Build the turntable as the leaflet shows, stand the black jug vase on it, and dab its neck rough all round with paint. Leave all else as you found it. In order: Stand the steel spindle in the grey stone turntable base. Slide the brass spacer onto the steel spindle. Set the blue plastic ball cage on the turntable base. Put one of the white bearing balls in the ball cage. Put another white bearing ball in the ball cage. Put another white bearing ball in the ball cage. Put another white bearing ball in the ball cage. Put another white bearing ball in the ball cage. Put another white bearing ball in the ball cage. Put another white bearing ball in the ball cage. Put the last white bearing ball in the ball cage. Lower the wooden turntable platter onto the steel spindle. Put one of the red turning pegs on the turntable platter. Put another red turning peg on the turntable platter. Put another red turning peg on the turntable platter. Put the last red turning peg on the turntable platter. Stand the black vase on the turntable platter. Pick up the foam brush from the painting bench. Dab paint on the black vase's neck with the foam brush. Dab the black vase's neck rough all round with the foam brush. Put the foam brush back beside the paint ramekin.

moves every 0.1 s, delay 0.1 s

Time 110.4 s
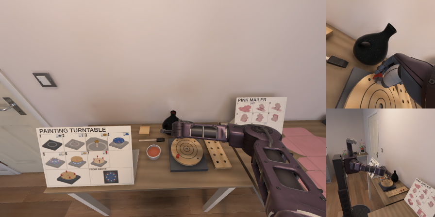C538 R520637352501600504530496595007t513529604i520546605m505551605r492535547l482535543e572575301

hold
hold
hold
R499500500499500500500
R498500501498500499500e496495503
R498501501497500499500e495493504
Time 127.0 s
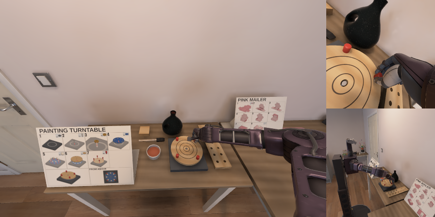C538 R546643350501600501504499600007t513529604i521548605m505550605r491535547l482535543e591567288

hold
hold
R499500499500499500500t501509497i499495498m500495498
R499500499500498500500t500503499i500499499m500498499
R500499499t500499500i500501500m500501500
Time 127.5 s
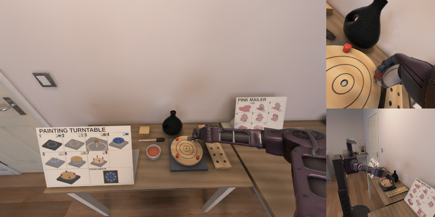C538 R546643350501600501503499600008t514529604i521548605m505550605r491535547l482535543e592567288

R500497500t500497500i500504500m500504500
R499491500t500495500i500507500m500505500
R498486500500501500500t500492500i500511500m500509500r500498502l501498502
R499485499500502500500t499494500i499507500m500505500r500499505l500499504
R499488499l500499503
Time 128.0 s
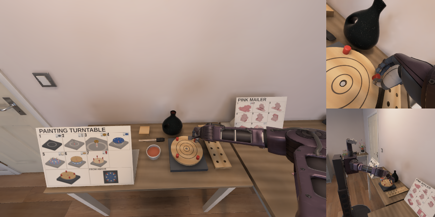C538 R546639350501600501503499600023t513522604i521557605m505558605r491534548l482534544e592565288

Rm501500500r500500503l500500505
Rr500501503
hold
Rr500500502
hold
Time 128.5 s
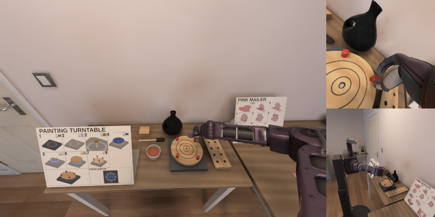C538 R546637350501600501504499600027t513520604i520559605m506559605r491535554l482533549e593564288

R499499499t500499500i500501500
Rt500493501i500509502m500504501r500499504l501499501
Rt500482502i499520502m499515502r500500521l502497511
Rt500475500i498523500m498522501r498520542l500507532
Rt500477498i498520497m498523500r497547542l494535539
Rm499517498r498549525l493555523
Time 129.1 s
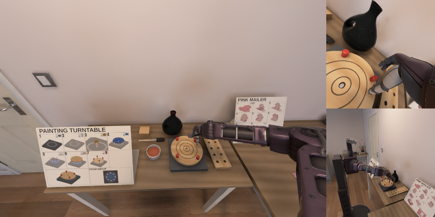C538 R546637350501600501504499600073t513496605i518584606m504580607r489552597l481540583e593564288

Rr500536506l493547504
Rr501517499l499522496
Rt500499500r500508499l501506498
Rl501503498
hold
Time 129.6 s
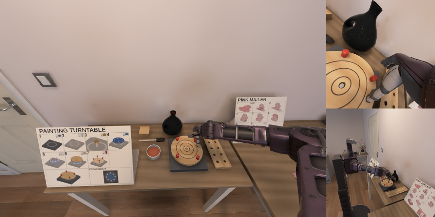C538 R546637350501600501504499600081t512489603i518589604m504590605r489589603l477586587e593564288

R497495504t500510501i500488501m500488500r500489500l500493503
R493488514t500512501
R485478526t500507501i500493500m500489500r500490499
R478469536t500505500i500497500r500497499l500496502
R471462540t500505500i500499500m500499500r500498500e469481526
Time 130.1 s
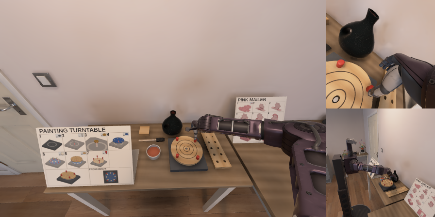C538 R541629360501600501504499600065t513500605i518577606m504577605r489577602l476579590e586561293

R466460539500500500500t500510501i500496501m500499500r500499500
R462459535t500502500i500499500m500499500
R459460530t500499500
R458465524500500500500
R460475517e461490514
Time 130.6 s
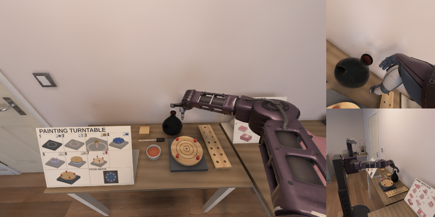C538 R522610377501600500504500600059t512504605i518575606m504576605r489576602l476577591e566553304

R470488510e472494508
R483501504
R494507501
hold
hold
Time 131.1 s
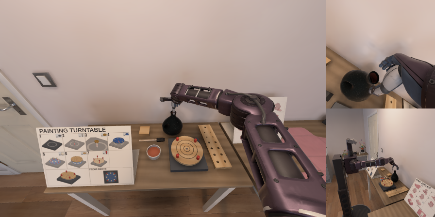C538 R514609380500600500504500600059t512504605i518575606m504576605r489576602l476577591e558552307

hold
hold
hold
R499500498
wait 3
R499507500500500501500t500504500i500496500m500495500r500495500l501492501
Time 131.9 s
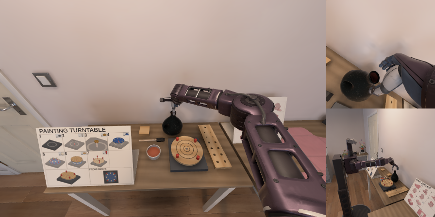C538 R514609380501600500504500600059t512504605i518575606m504576605r489576602l476577591e558552307

R499515501
R499520500m500495500r500495500
R498519500t500503500i500496500m500495500r500495500l500496500
R499516499t500503500i500496500m500495500r500495500l500496500
R499511499t500503500i500496500m500495500r500495500l500496500
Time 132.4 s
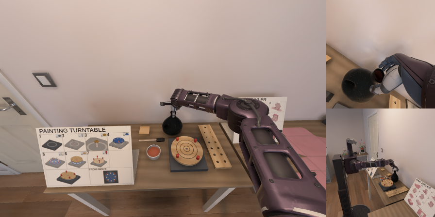C538 R514617380500600500504500600049t513508605i518570606m504569605r489569602l477568592e557557307

Rt500504500i500495500m500495500r500495500l500496500
R499501499t500504500i500495500m500495500r500495500l500496500
Rt500504500i500495500m499495500r500495500l500496500
Rt500505500i500494500m499495500r500495500l500496500
Rt500505500i500494500m500499500r500495500l500496500
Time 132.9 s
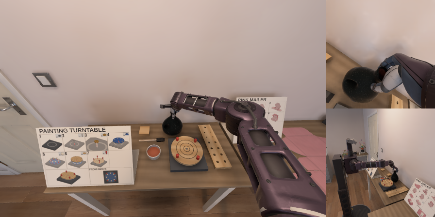C538 R514619380500600500504500600036t513514605i518563606m503562606r489562602l477561592e557559307

Rt500505500i500498500r500495500l500495500
Rt500505500r500495500l500495500
Rt500507499i500493499m500496499r500495500
Rt502521494i499484496m500491498r500497500
R499497498t504534486i499476492m500487496
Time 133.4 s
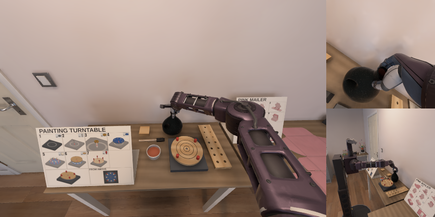C538 R514619380500600500504500600029t513519605i518561606m503561606r489554602l477555592e557558307

R499487498t505538482i499475491m500487495
R500474497t504535484m501486495r500498500l500498500
R502458492t504537482i499473490m501485495e511475496
R504449485e515469494
R508450476e523468489
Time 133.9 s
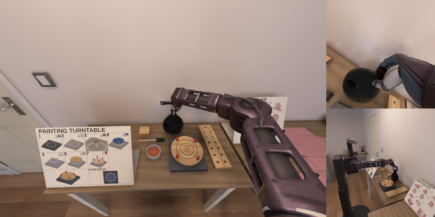C538 R515609378500600500504500600026t512521604i524559606m503559606r489552602l477553592e562550305

R511459469t507537482
R515471461
R517480457t512536482i489475489m501485494
R518489454
R518496452t513536482i492473489e534494477
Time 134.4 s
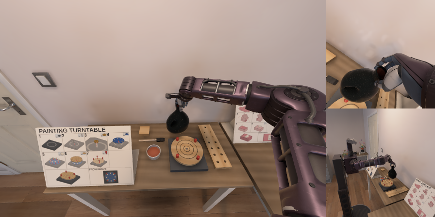C538 R522593361500600501504499600025t509522604i522559606m502559606r489551602l477553592e578541296

R519500452e534497475
R518504453t503538481i502472490m503488495e528496476
R514512461e520497481
R510518471t494537482m502490496e514502487
R505518485t493537482e507508495
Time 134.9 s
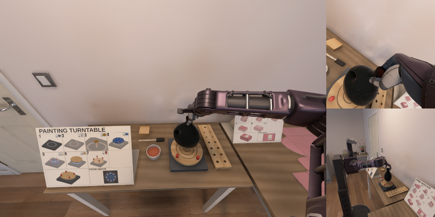C538 R531597340500600501504499600024t523521604i512560605m502556605r489551602l477553592e591540287

R501513494t492537482e503507499
R499506498e499503501
Rt494537482m502488495
hold
hold
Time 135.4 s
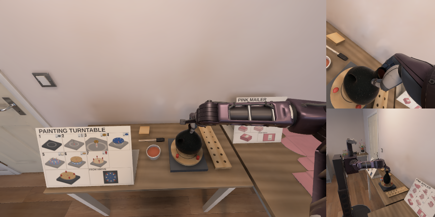C538 R532603337500600500504500600027t515521604i513561606m502559606r489551602l477553592e592543286

hold
hold
R498497500t502537482m502484494r501494498
R497496501
R497497501
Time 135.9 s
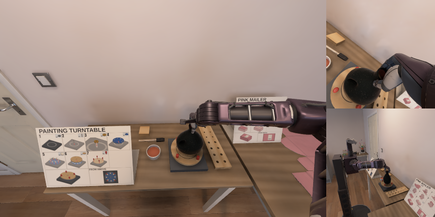C538 R532603338500600500504500600027t511520604i514560606m503560606r490550602l477553592e592542287

R498500500r500498499
R499503499
R499503499
R499497499
hold
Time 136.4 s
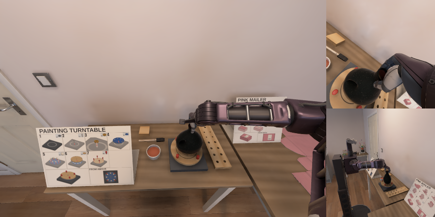C538 R532604339500600500504500600027t508519604i514559606m503559605r489551602l477553592e591543288

hold
Rt506539482m501486495r500496499
hold
hold
R499499498t505533487i503478492m501488496r501499500
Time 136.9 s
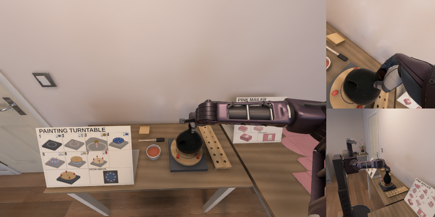C538 R532603338500600500504500600027t508519604i514559606m503559606r489550602l477553592e591543287

Rt502513497i502492498m500495499r501500500
Rt500499500i499501500m500501500r500501500l500501500
Rt500497500i497504500m500503500r499503500l500503500
Rt500496500i498505500m500505500r499505500l500506500
Rt502489499i500512499m500512499r500517500l499514501
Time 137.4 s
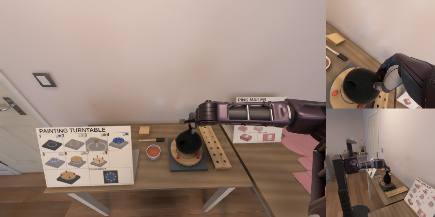C538 R532603338500600500504500600033t508516604i514561606m503562606r489552602l477555592e591543287

Rt503492500i501508500m500507500r501514500l500514500
Rt503496500i503504500m500503500r501511500l500510499
R499499500t502501500l501505499
R499492499i502499500r500502500
R499484499
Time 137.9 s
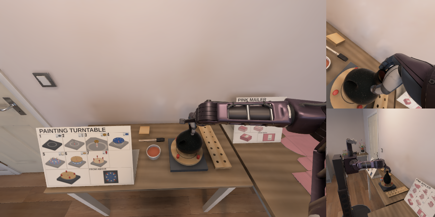C538 R532603339500600500504500600048t512509604i517569606m503569606r489568602l477570592e592542287

R499477499
R499476499t501501501
R499480499
R499487499
R499493499
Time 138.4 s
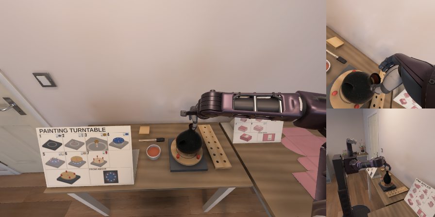C538 R532593338500600500504500600047t512510605i517569606m503569606r489569602l477571592e592538285

hold
hold
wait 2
Rt500496500i499505500m500493498r500496499l500499500
Rt500488500i498512500m501477485r500483492l502487499
Rt500483499i496517499m502471469r502467474l504469489
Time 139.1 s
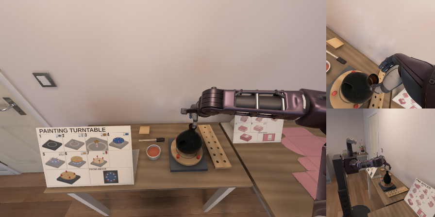C538 R532592338500600500504500600048t513506605i516575606m503559601r489562600l478567592e592538285

Rt500484498i496514498m502477465r502470461l505465471
Rt500490498m501490474r502485464l503478463
Rl501493472
Rm500500494l500500486
hold
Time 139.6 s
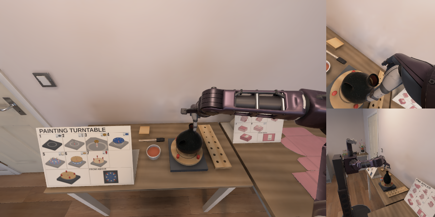C538 R532592338500600500504500600059t512490603i512587604m505536564r492534557l482533552e592538285

Rr500500499
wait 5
R491504503t500506501i500494500
R482509507t500512498i500488493
R475516511500499500500t500515491i500487490e478503520
R472522513t500514487i500489487e477505521
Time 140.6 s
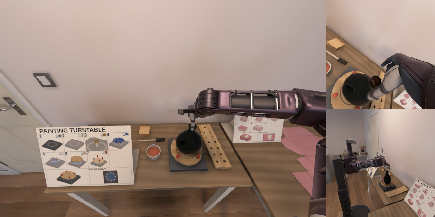C538 R527594340500600500504500600045t513499603i512576602m505537562r492534556l482533551e587539290

R470528513500498500500t500510489i501490492e473511523
R468533513t501511494i501490496e471516524
R468535513501498500500t501511498i501489499e469520523
R469536513t501510499i500495500e470522520
R469537513501499500500t500501500i500495500e469525518
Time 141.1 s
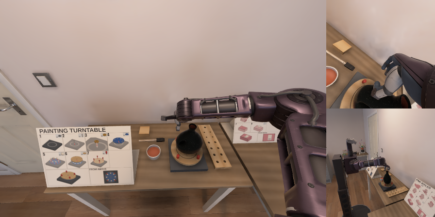C538 R513610347500600500501500600018t514518591i514560591m505537562r492534556l482533551e572547302

R469537513500499500500i500498500e467524516
R470536513t500499500
R470537513501498500500t500503500
R470537513t500502500
R470537512t501505498i501494498m500500499r500500499l500500499
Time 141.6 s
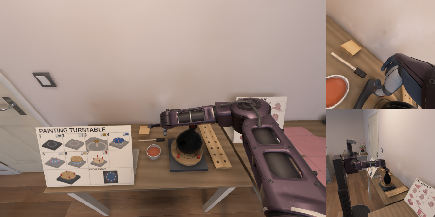C538 R497629354500600500498500600015t514520591i514557591m505537562r492534556l482533551e554560308

R470536512500499500500t501502500i500499500m500500501r500500499e463527503
R471536512t501506498i501495498m500500499e462527500
R475534511501499500500t500500501i500503501m500500501r500500501e465527497
R479532509501499500500r500500501e470526494
R485526507501499500500e475522494
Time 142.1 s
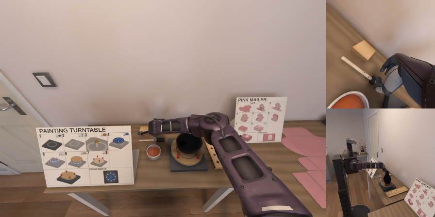C538 R483648361500600499497501600009t515524590i515555591m505537562r492534555l482533550e536575308

R489523505e480519493
R494517503t500499500
R497512501
R499506499
R499502499
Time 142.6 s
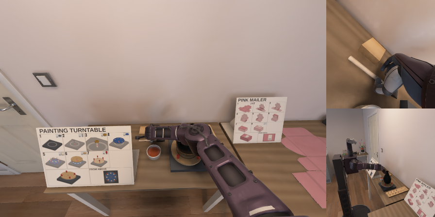C538 R479658363500600500496500600012t514522591i515557591m505537563r492534556l482533550e530581305

hold
hold
hold
R500502499500499500500
R501504498
R501505498
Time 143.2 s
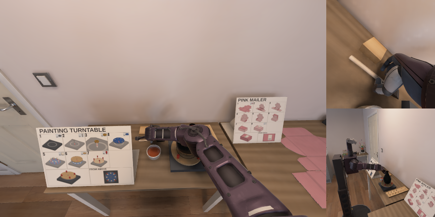C538 R479659363500600500495500600012t514522591i515557591m505537563r492534556l482533550e529582305

R500505499
R499505499
R499505499
R500505499
R500506499
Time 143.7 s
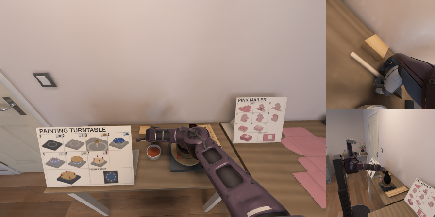C538 R480662363500600500495500600012t514522591i515557591m505537563r492534556l482533550e528584304

R500505499
R499499499
R499499499i499500501
hold
hold
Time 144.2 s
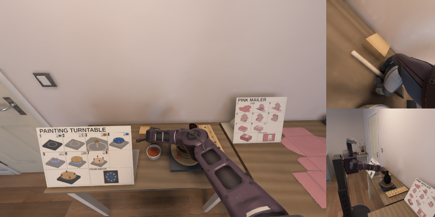C538 R480663363500600500495500600012t514522590i514557591m505537563r492534556l482533550e528585304

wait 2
Rt500501500i500499500
Rt500505500i500495500
hold
Ri500495500
Ri500495500
Rt500501500i500495500
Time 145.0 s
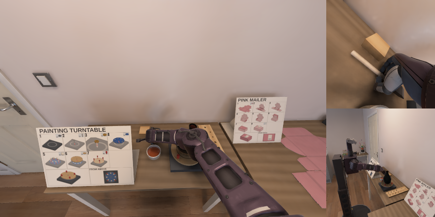C538 R480663363500600500495500600005t514527591i515551591m505537563r492534556l482533550e528585304

Rt500497500i501495500
Ri500495500
Rt500501499i500499499m500500499
Rt501505498i501498498m500500498r500500498l501500499
R499501499t501507498i501497498m500500497l501500498
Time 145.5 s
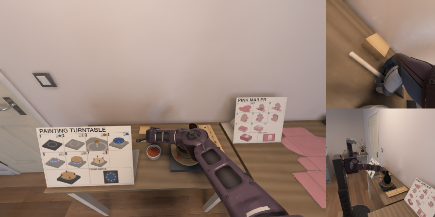C538 R480663363500600500495500600004t514525590i516546591m505537562r492534556l482533550e528585304

Ri501496498r500500497
Ri500495498m500500497l501500498
R499501499t500505498r500500498l501500498
Rm500500497r500500498
Rr500500498l500500498
hold
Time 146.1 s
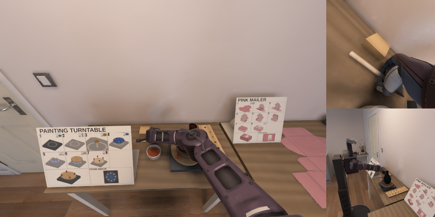C538 R479663363500600500495500600001t514527590i516546591m505537557r492533551l483533546e528585304

Rm500500498r500500498l500500498
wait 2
R500498499m500501498r500501498l500501499
R500494498
R499485496500499502500
R499477492500498506500
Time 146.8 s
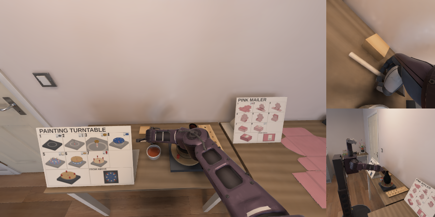C538 R479661362499600500495500600002t514527590i516546591m505538553r492534548l482534543e530583304

R497472482498497514500
R495471473497495521500
R493470468496494525500i501495498m500500499r499501499l500501499e550491499
R493470465496494526500e548496495
R492470465496494526500
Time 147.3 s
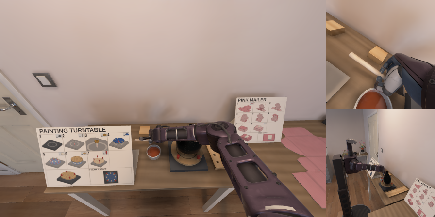C538 R476646349466594494486501599002t514527590i516546591m505538553r491535547l482535543e552578306

R492472466496494526500
R493478471497495523500
R494485477497496518500
R495496484498497512500
R497503491499498507500
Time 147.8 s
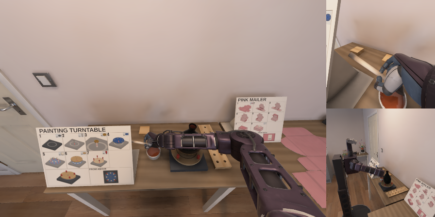C538 R472636336437576486478500598002t514527590i516546591m505538552r491535547l482535542e566584300

R498505496
hold
R499500499
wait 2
R499505500499504502500
R499511501498507503500
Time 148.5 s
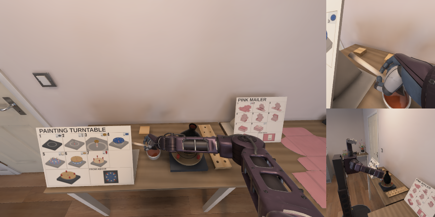C538 R472637335434574485478500598002t514527590i516546591m505538552r491535547l482535542e567587298

R499518501498506503500
R499521500
R499519499
R499512499
R499506499
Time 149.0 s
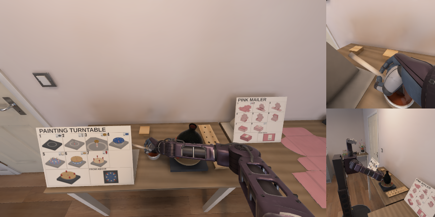C538 R472645336431571488484501599002t514527590i516546591m505538552r491535547l482535542e566595295

R499500499e499496502
R499488499e502489505
R499476500500501499500
R503469505497504498500
R508465512495509497500
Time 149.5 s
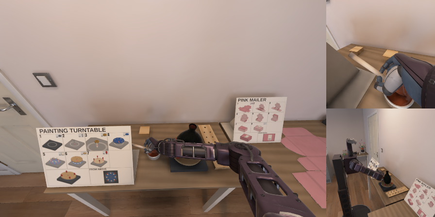C538 R472641336431572489486502599002t514527590i516546591m505538552r491535547l482535542e567590297

R517466522491516496500
R524468530488522494500e502466512
R529470534485525492500
R531471532485526492500
R532470529485526492500
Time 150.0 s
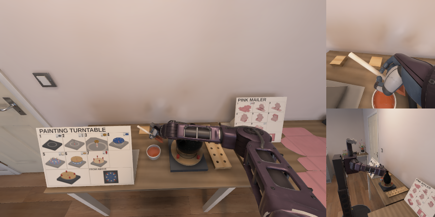C538 R483624350436577496520521596002t514527590i516546591m505538552r491535547l482535542e568573302

R534470527486526492500
R536470524486526492500e493468507
R538471521485526492500e491461507
R540471519485526492500
R540472516486525492500e487456503
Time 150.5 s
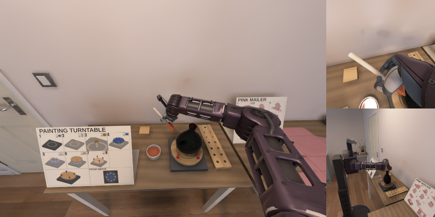C538 R503610363447585502563537568002t514527590i516546591m505538552r491535547l482535542e565557305

R537475508487522493500e489456500
R533479501490518494500e494463497
R523490493494511496500t502505499i501495497r500501500e502478495
R513497490e506486495
R505500491e505493497
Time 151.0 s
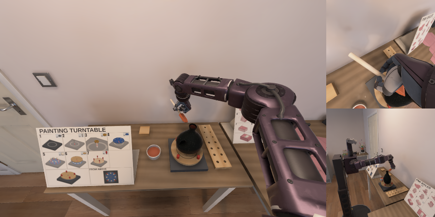C538 R519601366456590502583540538002t515527590i516546591m505538552r491535547l482535542e563541304

hold
hold
hold
hold
R504500499501499501500
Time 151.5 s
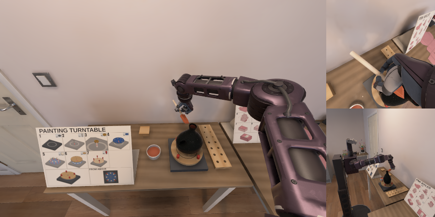C538 R520601364457590502583539538002t515527591i516546591m505538552r491536547l482535542e564540303

R509500497501499503500e512497495
R511501492501499503500e515492492
R508501487e512491493
R503501489
R499500496
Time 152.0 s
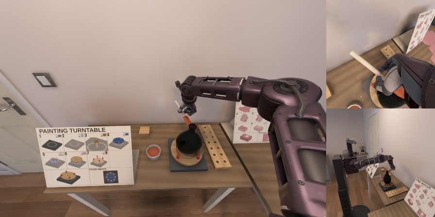C538 R524602361454589503582541540002t515527591i516546591m505538552r491536547l482535542e569538301

R496498506
R493498510500498500500
R485502503500488500500
R477507493500476499500
R475509487500473500500
